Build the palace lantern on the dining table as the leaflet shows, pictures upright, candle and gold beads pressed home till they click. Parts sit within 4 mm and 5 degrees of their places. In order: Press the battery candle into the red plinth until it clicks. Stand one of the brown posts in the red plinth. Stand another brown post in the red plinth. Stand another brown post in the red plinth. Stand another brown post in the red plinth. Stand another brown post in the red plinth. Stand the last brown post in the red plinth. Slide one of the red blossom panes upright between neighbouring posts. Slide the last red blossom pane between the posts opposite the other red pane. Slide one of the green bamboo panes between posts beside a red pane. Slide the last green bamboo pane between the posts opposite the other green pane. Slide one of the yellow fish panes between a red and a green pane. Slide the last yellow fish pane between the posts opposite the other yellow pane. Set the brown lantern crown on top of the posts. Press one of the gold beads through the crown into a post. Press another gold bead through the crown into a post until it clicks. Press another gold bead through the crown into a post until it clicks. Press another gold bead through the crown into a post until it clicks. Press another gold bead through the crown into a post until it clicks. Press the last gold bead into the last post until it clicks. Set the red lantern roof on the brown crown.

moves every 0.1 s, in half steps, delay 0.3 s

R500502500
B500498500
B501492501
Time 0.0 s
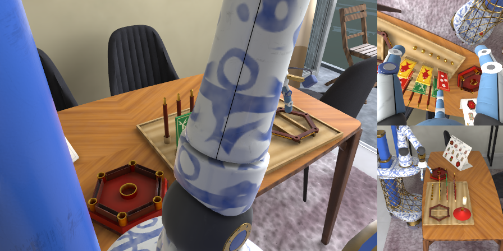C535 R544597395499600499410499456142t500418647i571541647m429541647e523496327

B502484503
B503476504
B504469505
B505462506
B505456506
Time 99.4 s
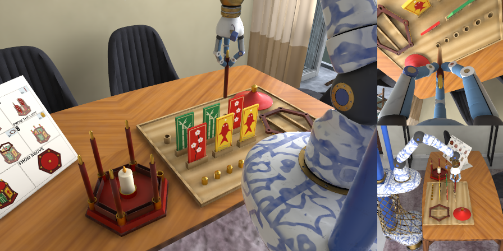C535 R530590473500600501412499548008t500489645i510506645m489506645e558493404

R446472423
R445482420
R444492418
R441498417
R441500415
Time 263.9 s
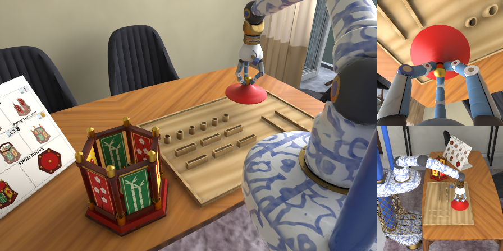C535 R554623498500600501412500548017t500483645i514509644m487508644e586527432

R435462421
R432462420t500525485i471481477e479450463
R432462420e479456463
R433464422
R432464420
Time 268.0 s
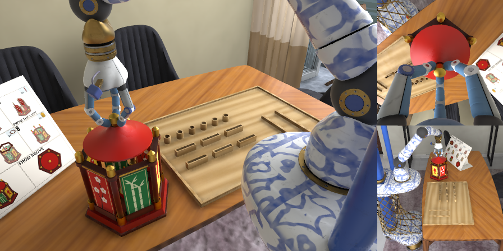C535 R457592385502600498412502548017t500482645i514508645m487508644e531499393

R501512502
R500512500
R500512500
R500514500
R500512500
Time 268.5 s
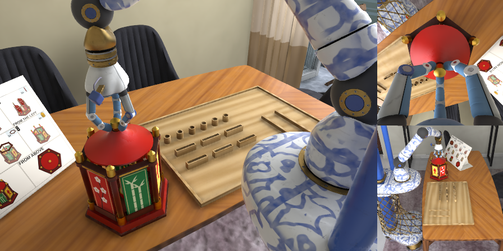C535 R457595385502600498412502548017t500482645i514508645m487508644e530500394

R500508500
hold
hold
Rt501521489i477484484m521485485
Rt500508496i491493495m509494495
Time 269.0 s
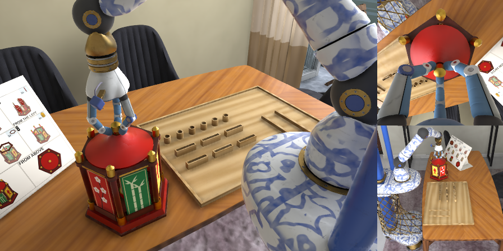C535 R457597385502600498412502548018t500482645i515508645m486508644e529501394

R500500500t500499500i500500501m500500501
R500498500t500499500i501501500m499500500
R500498500t500499500i501501500m499501500
R502494499t500499499i501501499m499501499
R502474499t500496500i505503500m495503500e513490500
R501454497t500492500i508505500m491505501
R504432494t500493501i508504501
R510418486t500495501i505503501m494503502
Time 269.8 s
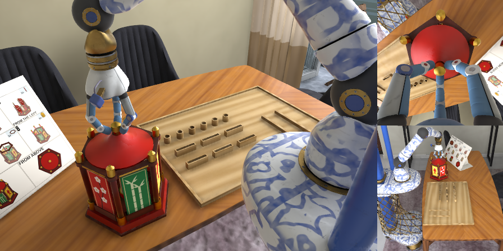C535 R457594385502600498412502548025t500478645i518510645m483510644e530500394

R522424467m497502501
R534442446
R545460427
R552472417e543462458
R551480421
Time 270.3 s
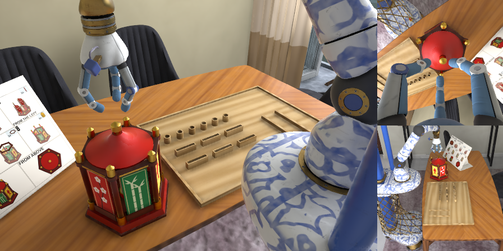C535 R460576380501600498412502548042t500471646i525514646m475514646e537493389

R543484434
R531488449
R520494466
R509498484
hold
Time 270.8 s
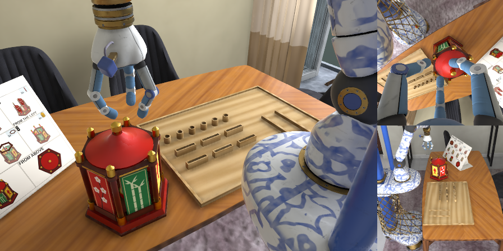C535 R472569361501600499412501548043t500470646i525515646m475515646e547484378

hold
R500504500
hold
hold
hold
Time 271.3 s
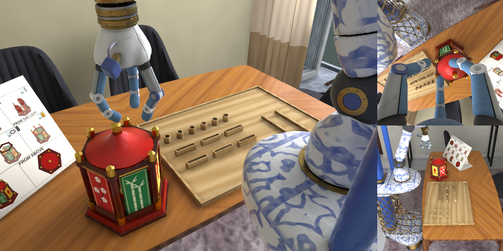C535 R474568357501600498412502548043t500470646i525515646m475515646e549482375

hold
hold
hold
hold
hold
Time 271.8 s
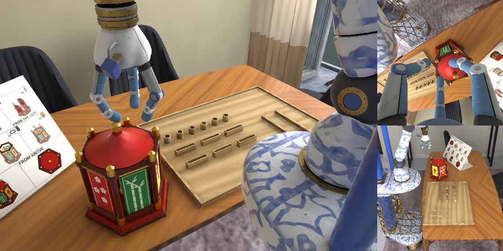C535 R474568357502600498412502548043t500470646i525515646m475515646e549482375

hold
hold
hold
hold
hold
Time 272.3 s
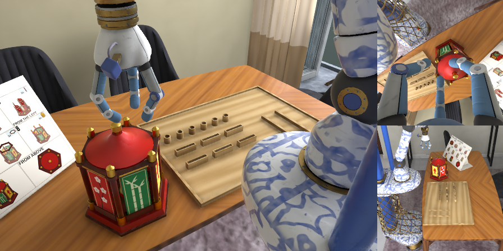C535 R474568357502600498412502548043t500470646i525515646m475515646e549482375

done
